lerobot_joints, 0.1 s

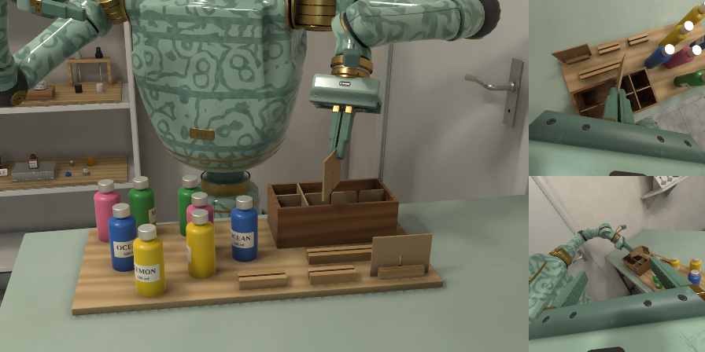R joints 54 30 -12 119 -97 91 -38, 412 -85 1226, -2 98 -18, 98 -2 -19, 110. L joints 103 84 -95 131 -133 80 21, 453 352 1011, 49 -4 -87, -12 -99 -2, 2. Torso joints 315. Base. Camera 1441 506 1370, -89 -25 -38, -27 96 1
{"right_j1.pos": 54.1, "right_j2.pos": 30.1, "right_j3.pos": -11.6, "right_j4.pos": 118.8, "right_j5.pos": -97.4, "right_j6.pos": 91.4, "right_j7.pos": -37.9, "right_grip.pos": 100, "left_j1.pos": 102.9, "left_j2.pos": 84.2, "left_j3.pos": -95.5, "left_j4.pos": 130.6, "left_j5.pos": -133.4, "left_j6.pos": 79.9, "left_j7.pos": 21.0, "left_grip.pos": 2, "t1.pos": 314.7, "forward.pos": 0.0, "left.pos": 0.0, "turn_left.pos": 0.0}

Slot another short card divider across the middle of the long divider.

{"right_j1.pos": 54.1, "right_j2.pos": 30.1, "right_j3.pos": -11.6, "right_j4.pos": 118.8, "right_j5.pos": -97.4, "right_j6.pos": 91.4, "right_j7.pos": -37.8, "right_grip.pos": 100, "left_j1.pos": 102.6, "left_j2.pos": 84.1, "left_j3.pos": -95.2, "left_j4.pos": 136.5, "left_j5.pos": -140.8, "left_j6.pos": 87.0, "left_j7.pos": 32.5, "left_grip.pos": 0, "t1.pos": 314.7, "forward.pos": 0.0, "left.pos": 0.0, "turn_left.pos": 0.0}
